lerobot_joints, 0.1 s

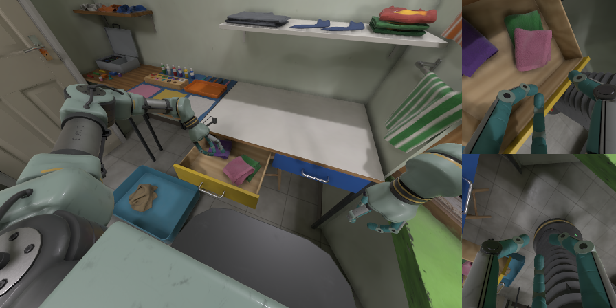R joints 103 57 -109 127 -118 94 40, 393 -265 860, 0 0 -100, -100 1 0, 37, tips 0 -26 147, 24 13 147, -23 14 147. L joints 93 52 -121 77 -61 69 -112, 520 291 789, -5 -56 -83, -8 -82 56, 39, tips 0 61 147, 9 -5 147, -9 -5 147. Torso joints 288. Base. Head 22 48. Camera 99 30 1321, 62 25 -75, 37 -93 0
{"right_j1.pos": 102.7, "right_j2.pos": 57.0, "right_j3.pos": -109.4, "right_j4.pos": 126.5, "right_j5.pos": -118.3, "right_j6.pos": 94.3, "right_j7.pos": 40.4, "right_grip.pos": 26, "right_thumb_x.pos": 0.0, "right_thumb_y.pos": -26.4, "right_thumb_z.pos": 146.5, "right_index_x.pos": 23.6, "right_index_y.pos": 13.2, "right_index_z.pos": 147.0, "right_middle_x.pos": -22.8, "right_middle_y.pos": 13.5, "right_middle_z.pos": 146.7, "left_j1.pos": 93.0, "left_j2.pos": 51.9, "left_j3.pos": -120.8, "left_j4.pos": 76.6, "left_j5.pos": -60.7, "left_j6.pos": 68.7, "left_j7.pos": -112.1, "left_grip.pos": 27, "left_thumb_x.pos": 0.0, "left_thumb_y.pos": 61.1, "left_thumb_z.pos": 146.9, "left_index_x.pos": 9.4, "left_index_y.pos": -5.3, "left_index_z.pos": 146.8, "left_middle_x.pos": -8.7, "left_middle_y.pos": -4.8, "left_middle_z.pos": 147.0, "t1.pos": 287.9, "forward.pos": 0.0, "left.pos": 0.0, "turn_left.pos": 0.0, "pan.pos": 21.9, "tilt.pos": 48.0}

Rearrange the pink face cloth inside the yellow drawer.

{"right_j1.pos": 102.7, "right_j2.pos": 57.0, "right_j3.pos": -109.4, "right_j4.pos": 126.5, "right_j5.pos": -118.2, "right_j6.pos": 94.3, "right_j7.pos": 40.3, "right_grip.pos": 26, "right_thumb_x.pos": 0.0, "right_thumb_y.pos": -26.9, "right_thumb_z.pos": 146.5, "right_index_x.pos": 23.5, "right_index_y.pos": 13.1, "right_index_z.pos": 147.1, "right_middle_x.pos": -22.7, "right_middle_y.pos": 13.4, "right_middle_z.pos": 146.7, "left_j1.pos": 90.8, "left_j2.pos": 49.3, "left_j3.pos": -120.4, "left_j4.pos": 72.1, "left_j5.pos": -60.5, "left_j6.pos": 70.6, "left_j7.pos": -116.2, "left_grip.pos": 27, "left_thumb_x.pos": 0.0, "left_thumb_y.pos": 61.5, "left_thumb_z.pos": 146.9, "left_index_x.pos": 9.7, "left_index_y.pos": -5.7, "left_index_z.pos": 147.1, "left_middle_x.pos": -8.8, "left_middle_y.pos": -5.0, "left_middle_z.pos": 146.9, "t1.pos": 287.9, "forward.pos": -0.2, "left.pos": 0.0, "turn_left.pos": 0.0, "pan.pos": 21.8, "tilt.pos": 48.0}
